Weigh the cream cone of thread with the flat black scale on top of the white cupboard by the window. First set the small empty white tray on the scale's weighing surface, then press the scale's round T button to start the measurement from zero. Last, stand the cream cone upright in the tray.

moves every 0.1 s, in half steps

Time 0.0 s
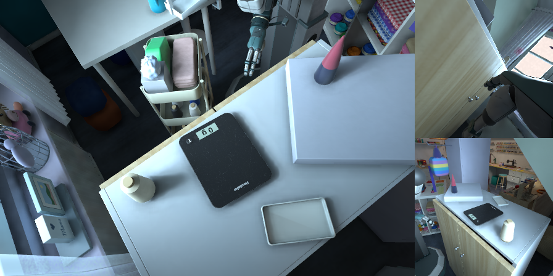C567 R519702405486588455465453419096t515488623i521606624m504606625e511606395

Rt500501500i500499500m500499500
R494490495499502502500t500512501i500488501m500488500
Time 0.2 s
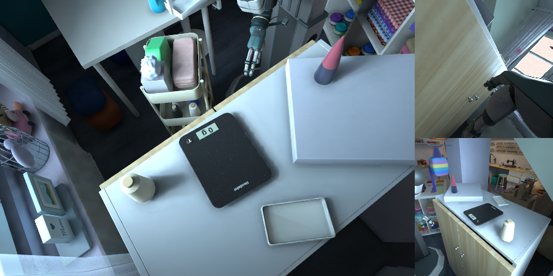C567 R519701405486588455465453419096t515489623i521604625m504606625e511606395

R482474486497504503500t500511501i500487501
R469456475494506504500t500514501i500487501m500488500
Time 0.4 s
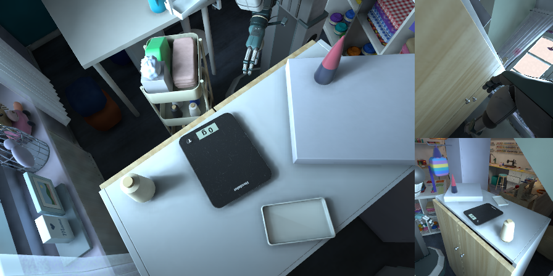C567 R517698403484587454464451420082t515498624i521594625m504596625e510603395

R460442467491508505500t500513500i500488500m500488500
R454432460490508507500t500513500i500489500m500488500
